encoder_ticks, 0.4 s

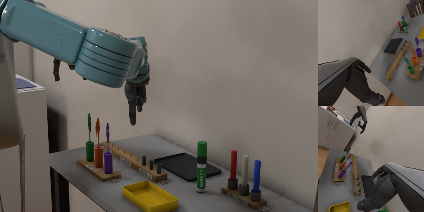R joints 54 68 -69 125 62 -42 11, 410 -195 1007, 7 8 -99, 67 73 11, 49, tips 15 3 124, 15 91 125, 6 43 74. L joints 64 66 -73 132 46 -64 51, 412 215 1033, 0 0 -100, -94 34 0, 49, tips 15 -3 125, 15 -91 125, 6 -44 74. Torso joints 404. Base. Camera -284 -1341 1384, 54 80 -26, 83 -55 1
2667,2818,1261,3466,2751,1568,2174,49,15,3,124,15,91,125,6,43,74,2771,2797,1214,3552,2573,1314,2627,49,15,-3,125,15,-91,125,6,-44,74,404,0,0,2048

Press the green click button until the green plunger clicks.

done
